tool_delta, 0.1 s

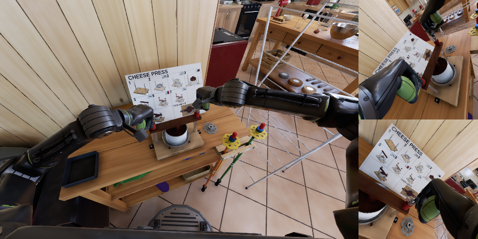R 93 396 424, -6 98 21, -35 -22 91, 0, tips 21 44 80, 17 48 124, 6 43 75, -10 40 66, -22 39 59. L -113 404 320, 10 98 19, -43 21 -88, 0, tips 21 -44 80, 18 -46 124, 6 -44 75, -10 -40 66, -22 -39 60. Base. Head 2 49. Camera 604, 0 75 66, 100 0 0

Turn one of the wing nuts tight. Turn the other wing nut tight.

R496495503501500500500t500500500i502489495m500500500r500500501l500500500 L497495501500499499501t500500501i495476505m500500500r500500500l500500501 B500500500 E499500
